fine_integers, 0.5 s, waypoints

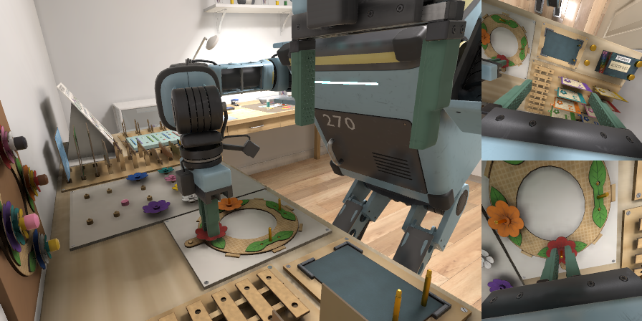R 526 9 22, 0 0 -100, 7 100 0, 13. L 489 263 240, 0 0 -100, 0 100 0, 110. Base. Camera 713 424 298, -50 -80 -33, -83 55 -7
52634,888,2203,-1068,-31396,-32,1323,48934,26286,24005,-12,31415,-2,11000,0,0,0

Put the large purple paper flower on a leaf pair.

52640,883,2389,-1073,-31388,-43,1923,48943,26283,23996,-8,31415,0,11000,-12,-19,1
